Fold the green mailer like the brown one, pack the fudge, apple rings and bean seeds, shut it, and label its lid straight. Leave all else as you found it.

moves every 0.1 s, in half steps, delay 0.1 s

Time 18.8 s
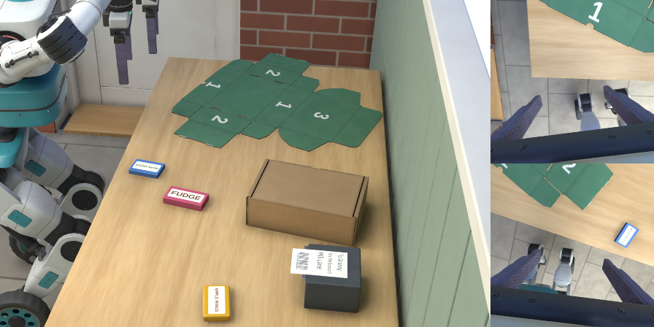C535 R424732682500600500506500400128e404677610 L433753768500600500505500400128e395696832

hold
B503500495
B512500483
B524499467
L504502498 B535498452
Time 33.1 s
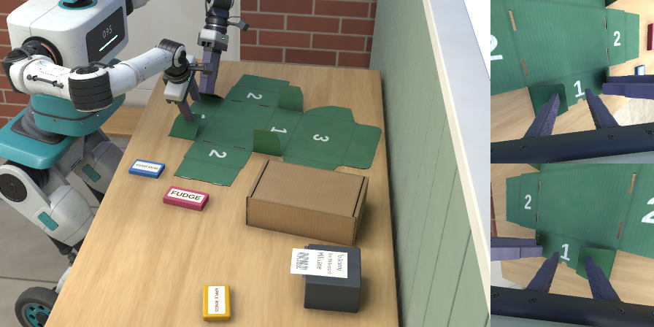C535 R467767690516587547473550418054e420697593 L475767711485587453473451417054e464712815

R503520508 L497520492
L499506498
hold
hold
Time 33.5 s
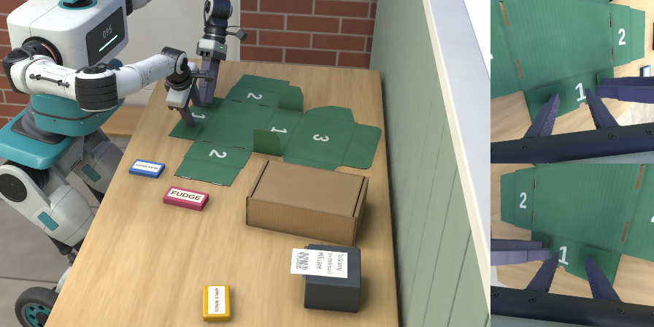C535 R468772691516587547473550418054e423699594 L474772710485587453473451417054e465713814

R488480485489500504497 L522468509508500497500
R476460468475500507500 L545436518518496496505
R470464460469500507500 L553442513520486497500e523458468
R472484459466500506500 L548472504519476500511
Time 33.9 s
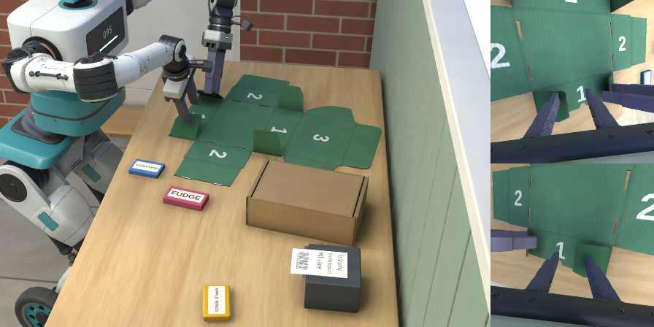C535 R465766687513592536472539412053e422693596 L480763712488591460474458413056e467710812

R476496462467502502497 L540492498516470503500
R479500465466504493500 L530500495512466504505
R481502466467504486497 L523504494510464503500
R485502469470504481500 L519506495510464503506
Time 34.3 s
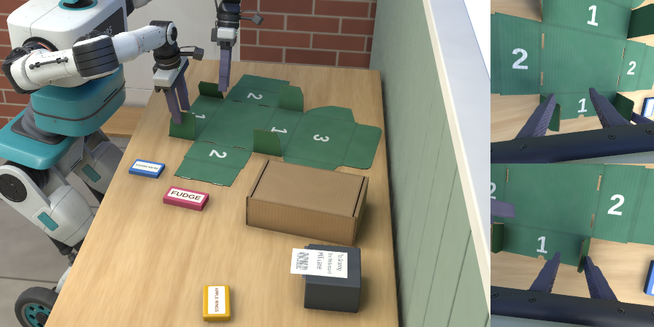C535 R460765679516598512470516406045e422683602 L489762711494595468497468405070e471705805

R485504471472504480497e498450541 L518508496508466504500
R487502475474502482500 L517508494508466504505
R491502486483502489497 L517508494508464504500
L517506494508464504506
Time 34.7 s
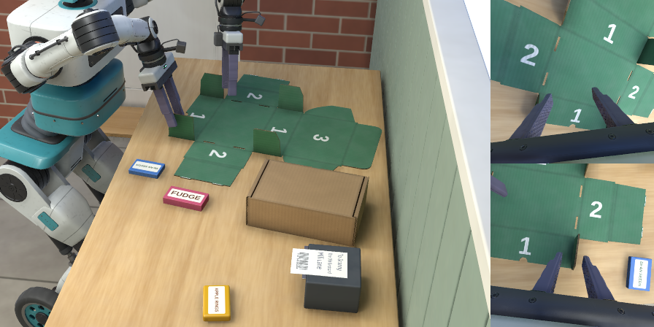C535 R457766673528596493469502405042e422672610 L492763710498596473520474406081e473703801

R500500500500500500497 L515506495510466503500
L516506496510466503505
R500500500500500500497 L516508496508464504500
L515508495508464504506
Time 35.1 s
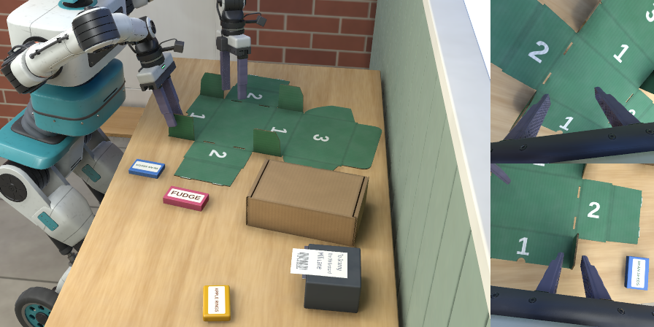C535 R456766673530595491469500405033e422671612 L496765709502598481548482414092e476701796

R501500502500500500497 L515506495508466505500
L515506495508466505505
R501502502500500500497 L514508497508466504500e508486474
L514508497508464504506
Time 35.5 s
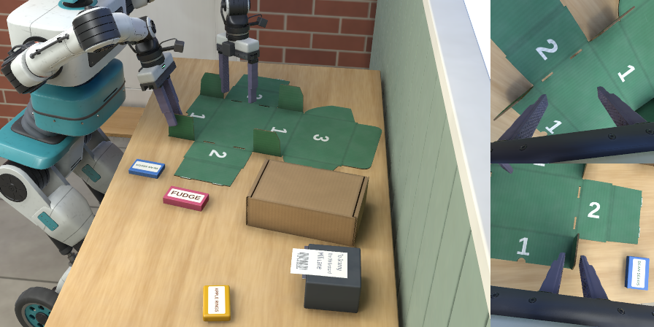C535 R456766673530595490469500405030e422671612 L499766708503599487568488427103e478700790

R500500500500500500497 L515506495508464504500
L515508495510466503506
R500500500500500500497 L515512495510466503500
L514518493508466504504
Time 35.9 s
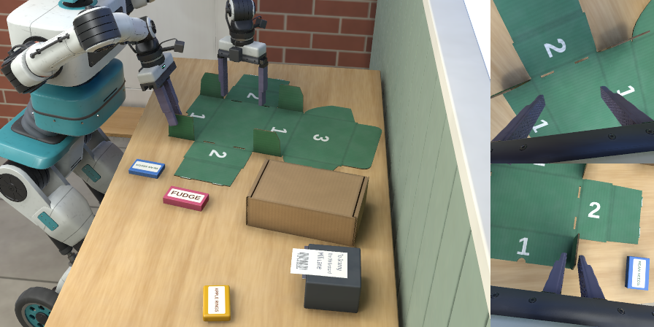C535 R457766673530595490469500405021e422671613 L502768707503600495587495450115e480698784

R501500502500500500497 L512536493506470504500
L511550494505478502500
R501500502500500500497 L506552498503488501500
L501542497
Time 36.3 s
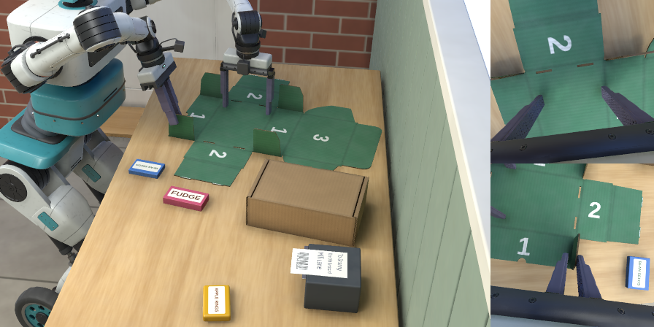C535 R457766673530595490469500405015e422671613 L505777706500600500595500469119e482700778

R500500500500500500497 L500524500
L500522500
R502502499501500502497
hold
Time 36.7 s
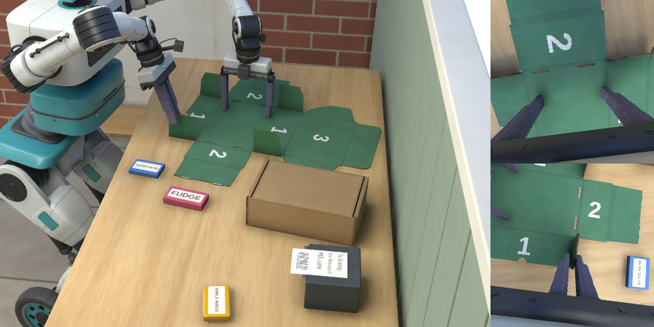C535 R456766673530595490469500405008e423671613 L505778706500600500595500469119e483702777

R502500499500500500497
hold
hold
R509494497505500515500 L500522500500500500500
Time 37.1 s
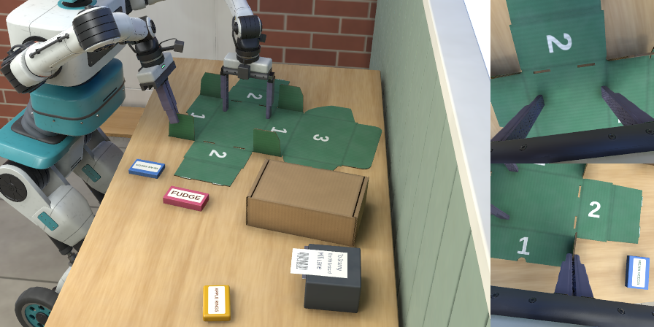C535 R456766673530595490469500405002e423671613 L505778706500600500595500469119e483702777

R517486494511500530500
R520484491513500536500
R521486493512500534500
R523488494512500534500
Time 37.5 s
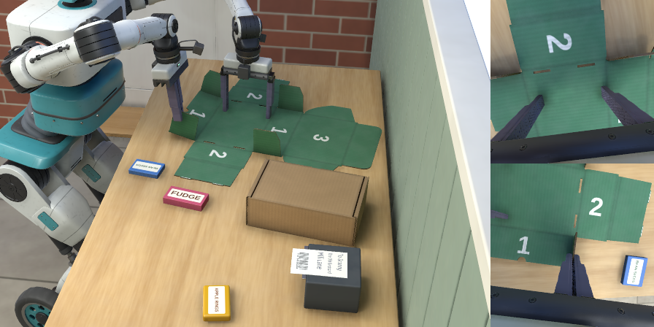C535 R459763672508600498469500405003e423677608 L505778705500600500595500470119e483702777

R525488493510500535500
R527490492510500535500
R529492492512500532500
R535494490510500526500
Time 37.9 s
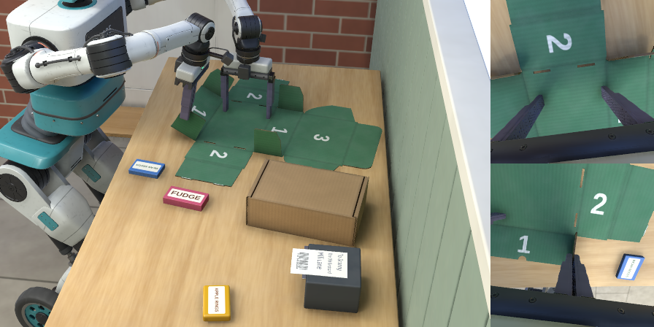C535 R463761671480598506469500405003e429685608 L505778705500600500595500470119e483702777

R541496489507502519500
R546502487503502508500
R552508485e515506524
R557518486
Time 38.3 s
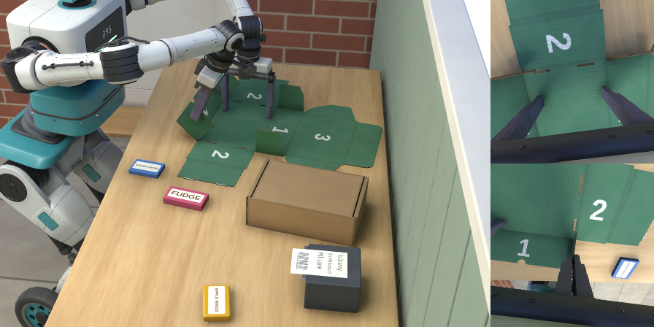C535 R470760668466594511470500405003e434692614 L505778705500600500595500470119e483702776

R557526486
R550532486
R545536488
R535534491
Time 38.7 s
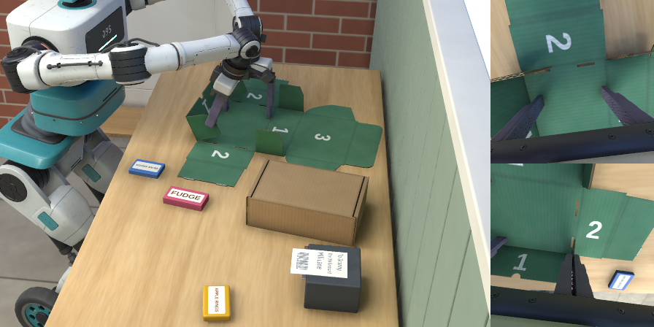C535 R480763665466594511470501405003e438696619 L505778705500600500595500470119e483702776

R524530496 L497516503
R515520499 L498482507499502492500
L500442513496502484500
L508408516493502481500e479452542
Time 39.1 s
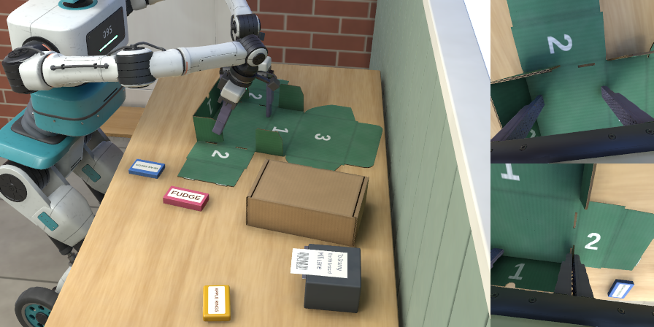C535 R485767664467594511469500405003e440699623 L505775706504600500595496470119e482701778

L512404521493502481500e476452540
L517412528493502481500e474462546
L520424537493500481500
L522462549496500484500
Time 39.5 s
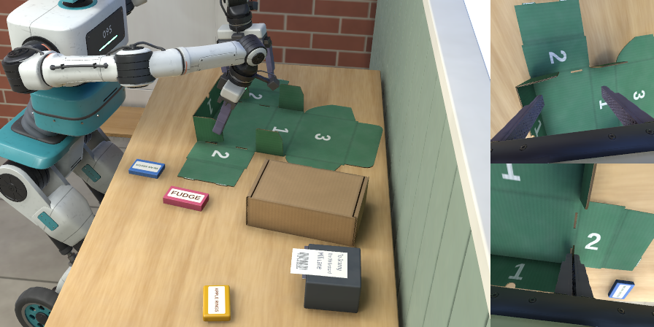C535 R485767664468594511469501405002e440699622 L508755712519598494593480470119e477692787

L519506553498500490500
L512532534
L504536511
R502506499 L501532504
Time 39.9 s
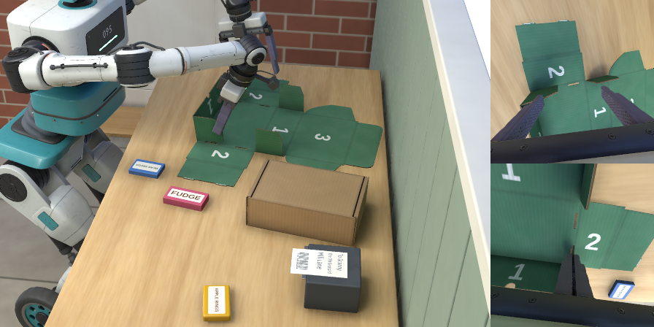C535 R485767664468594511469500405003e440699622 L511754720525596492592474471119e473693797

hold
hold
hold
R501502502500500500524
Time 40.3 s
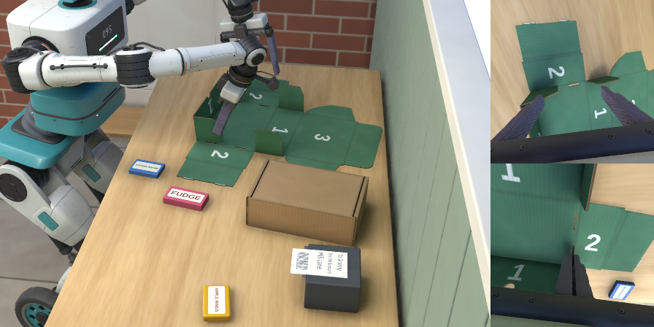C535 R485768664468594511469501405002e440699622 L512755720524597492592475471118e473693797

hold
hold
L497526503
R502502499
hold
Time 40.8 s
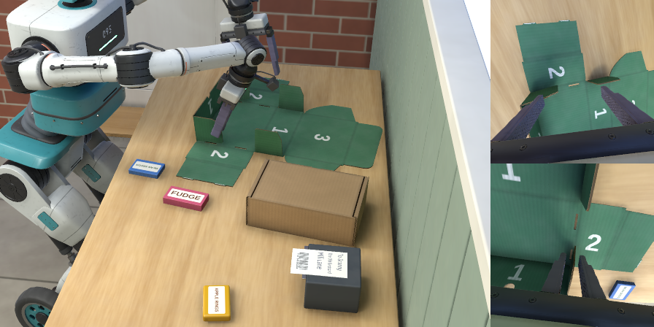C535 R485768664468594511469501405026e440699622 L512755720523597492592475471118e473693797

R508500497499500498500
R531496491495500487500
R555494482490500474500
R572494476489500470503
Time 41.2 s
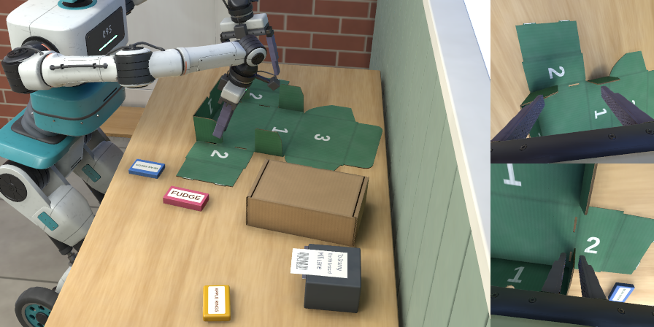C535 R486768663470595511469501405026e440698622 L512755720524597492592475471118e473693797

R582494473491500469500
R590498472492500473500
R593500470492500479500
R582504474495500485500
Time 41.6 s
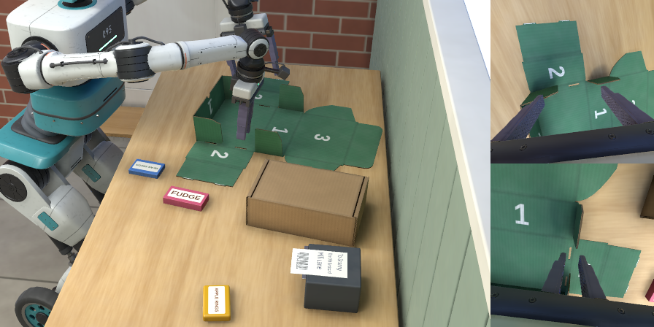C535 R504766657493600503469501405026e440697625 L512755720524597492592475470118e473693797

R569504479495500487497
R562504482496500489500
R539504490
R514504497
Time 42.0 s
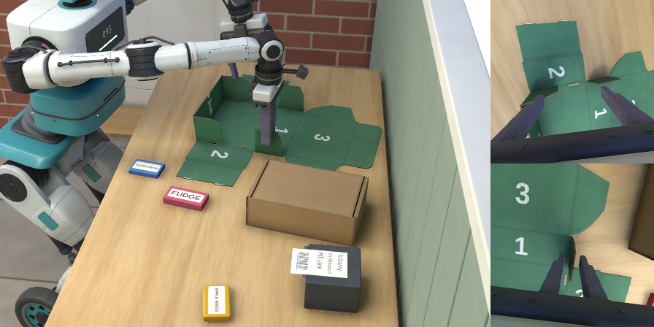C535 R520767652503600500469501405029e444703638 L512755720524597493592475470118e473693797

hold
R503502501500500500474
hold
hold
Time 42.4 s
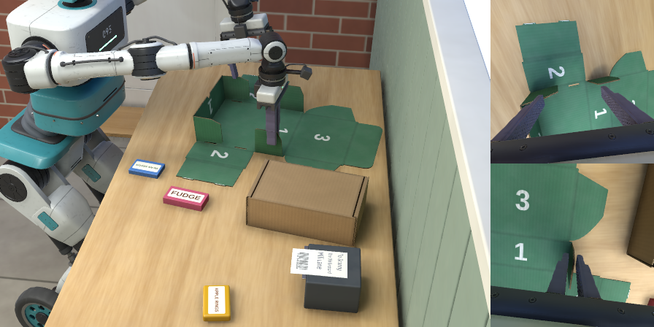C535 R522767651504600499469501405016e445704642 L512755720524597492592475470118e473693797

hold
R502500495497502499500
R502498495495502493500
R499494496493502486500
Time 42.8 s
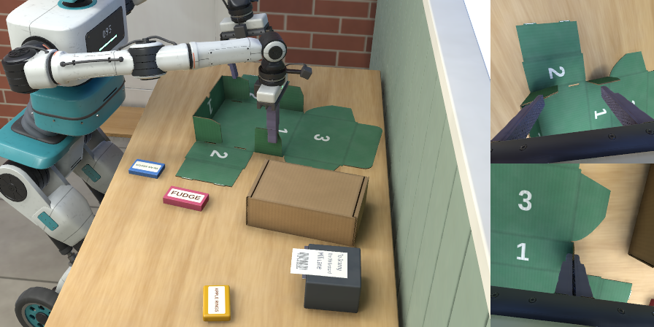C535 R522767652504600500470501405002e445704641 L512755720524597492592475470118e473693797

R495492498493502481500e478450427
R495490498493502479500
R492488501490502474500
R490486502488502466500
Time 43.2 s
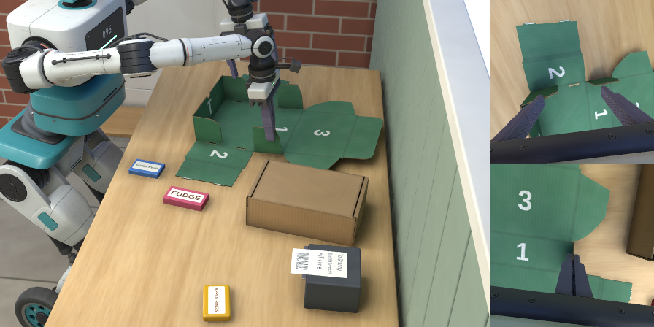C535 R520765653516599495470501405002e440695627 L512755720524597492592475470118e473693797

R485486501489502464500
R485486501490502465500
R484488502490502465500
R484490504489502464500
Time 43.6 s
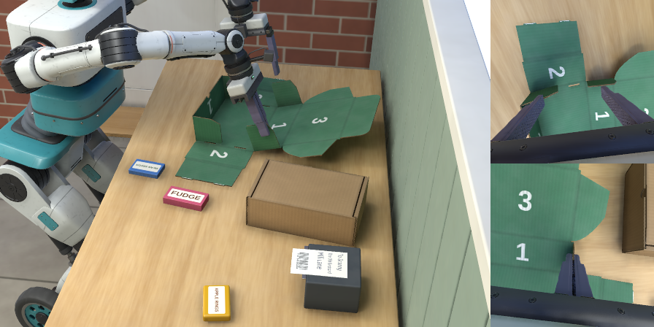C535 R517763654537592488469500405002e433684617 L511755720524597492592475470118e473693797

R482492504489500464500
R482494504488500466500
R481496505488502468500
R481498505490500465500
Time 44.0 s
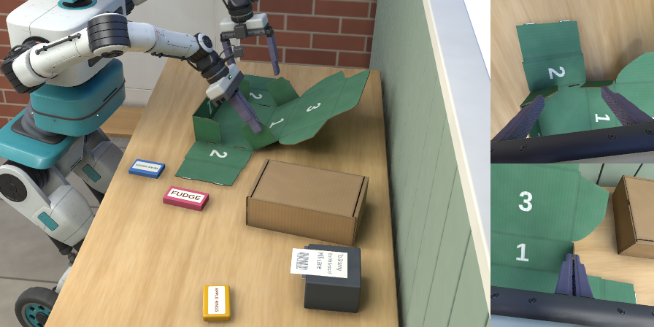C535 R512761655562576480469500405002e428676617 L512755720524597492592475470118e473693797

R481500505490500465500e506494521
R483500506488500466500
R483500506488500466500
R485502505491500469500 L499528503500500500500
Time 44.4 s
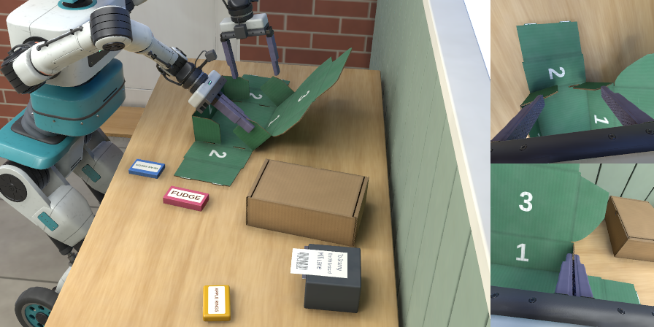C535 R508760656579556474469500405002e429675622 L512755720524597492592475470118e473694797

R493502505 L499532503503500508500
R499500503498500494500 L498536501505500513500
L498538501506502517500
R503500501499500498522 L498538501505502515500
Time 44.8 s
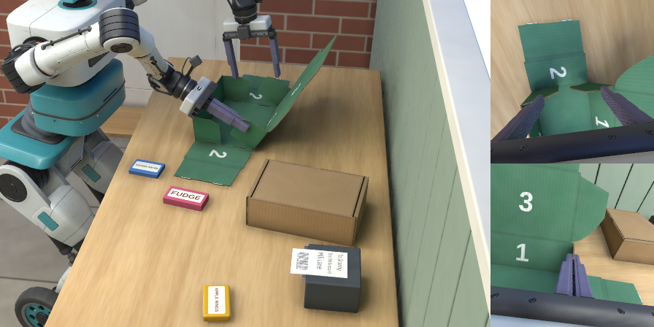C535 R505760657585544472469500405002e433678625 L512756720517598494594482470118e475694794

R503502501
L497528503502500499500
hold
hold
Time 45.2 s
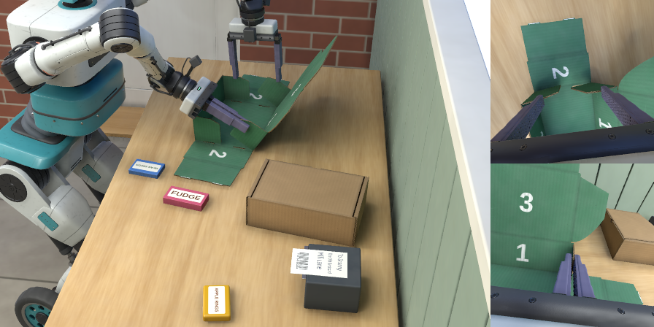C535 R505760657585544472469500405005e433678625 L512757720509600497595490469119e477694791

hold
R488496502501500502500 L493528505499500498475
R455480510502500506500 L488528507500500500500
R431468510504500511500 L481530507503500501463
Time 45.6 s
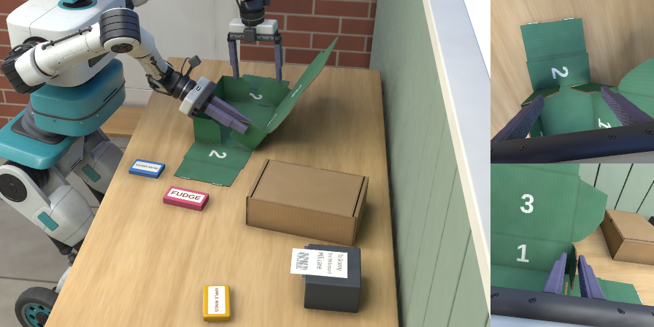C535 R504760657586544472469500405024e432677625 L513757720510599496595490469118e476694791

R440476492506500523500 L479532508503500503500
R460490476510500533500 L480536509503500508460
R472498470511500536500 L478540510505500513500
R476500470511500536500 L476544509506500517500
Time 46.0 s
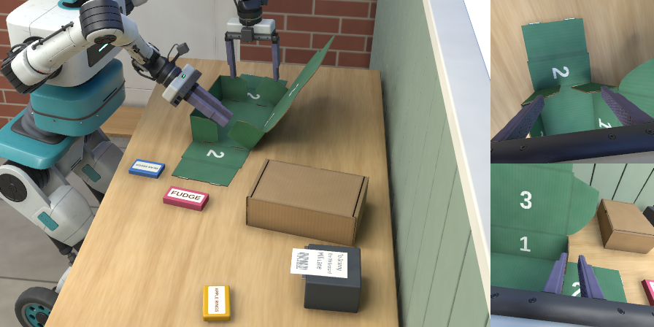C535 R492755656578558475469500405024e423669617 L510757720508600497595491470119e476694792

R482502468513500536500 L476550509508500523500
R485502469513500536500 L478552510509500524460
R485502469512500538500 L492548507507500521479
R483502470512500538497
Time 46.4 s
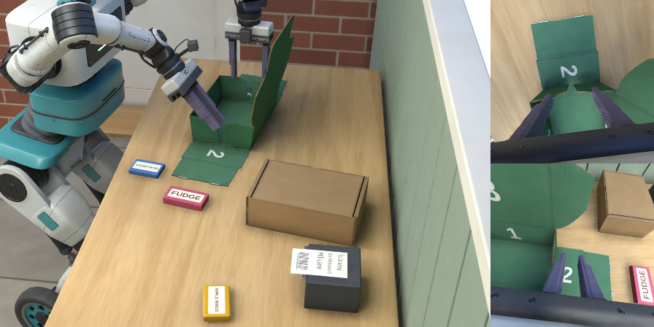C535 R486754649560578481469501405024e412667605 L506759722500600500595500470074e477695791

R482502468511500536500
R482502468511500536500 L503536501
R482500468511500536500
R481502466511500536500
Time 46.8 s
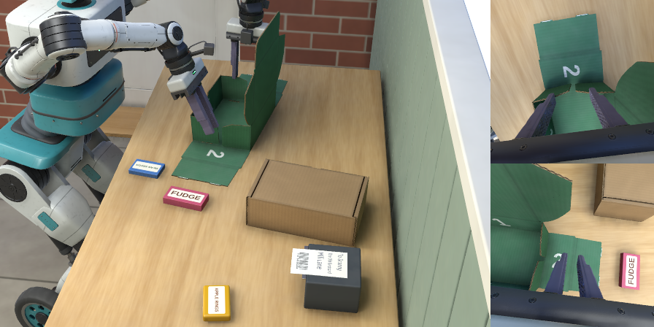C535 R482754642536593489469501405021e408670598 L506759722498600501595503469070e477695790

R480506463511500536500
R479516454510500535495e509522488
R484534438508500529500e504528482
R489554428506500521497e499536475
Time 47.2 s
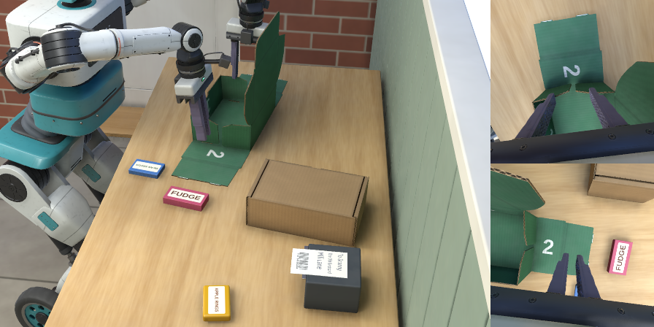C535 R476755634510599498469501405016e409676594 L506759722497600501595503469070e477695790

R493570428
R497576439
R501574461
R502564482
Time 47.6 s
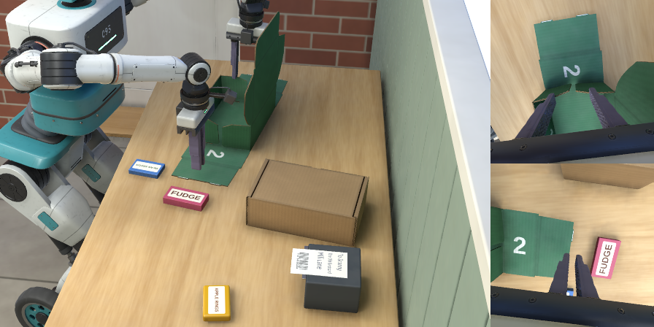C535 R474768619501600501469501405013e407684588 L506759722497600501595503469070e477695790

R504536494 L504536501502500506500
hold
R504502501
hold
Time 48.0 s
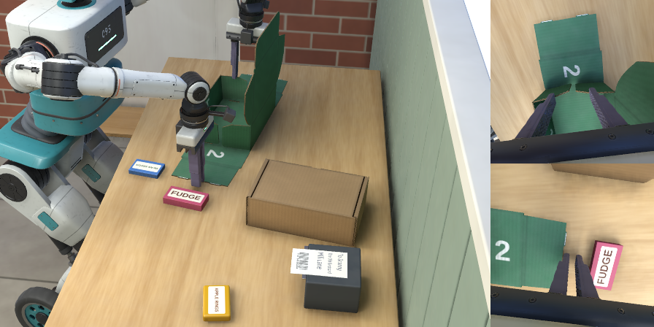C535 R474776617501600500469501405013e408688586 L506759722497600501595503469070e477695790

hold
hold
R506504500
R509506501
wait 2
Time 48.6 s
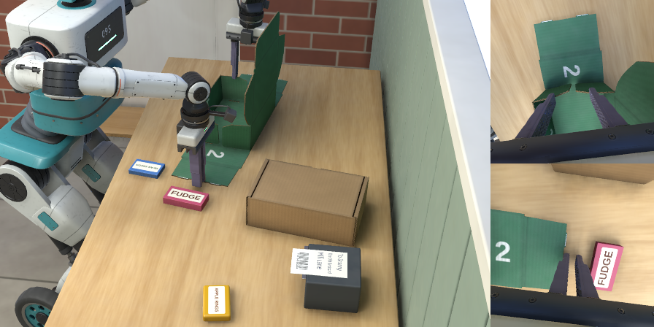C535 R474776617501600500469501405013e408688587 L506759722497600501595503469070e477695790

hold
R497504499 L506536500502500506506
R494508500 L508536499
R496514501
R501520504 L507538502
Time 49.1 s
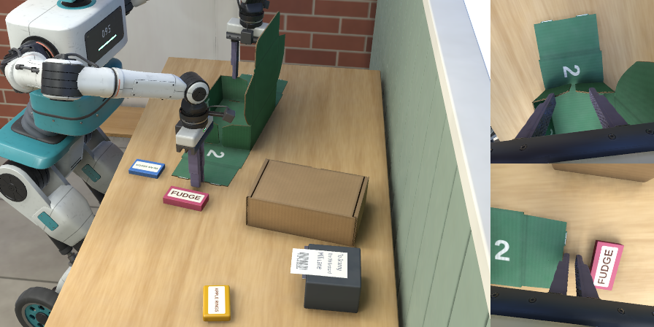C535 R473777617501600500469501405013e408688586 L506759722498600501595503469070e478695789

R508516510
R510506516e510492511
R509498514508498499500
R508488510516498496500
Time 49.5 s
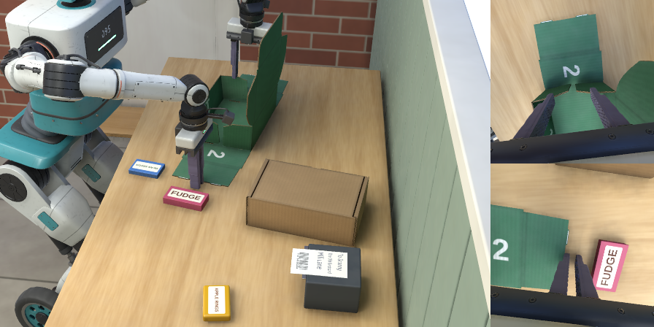C535 R473779618501600500469500405012e409688587 L506759722498600501595502469074e477695789

R508478510521500492500
R509472514523500492497
R512466521525500493500
R515458531525500493488
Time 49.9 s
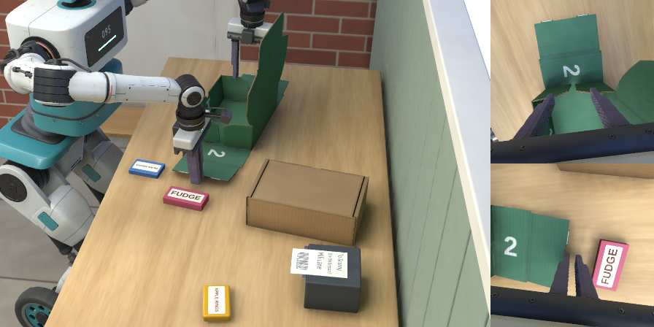C535 R473775619505599512469513406012e403690583 L507759722498600501595502469074e478695789

R522456548526500490500
R526458565528500490500
R533472584531498491500e509508501
R532498588531498491500e518520502
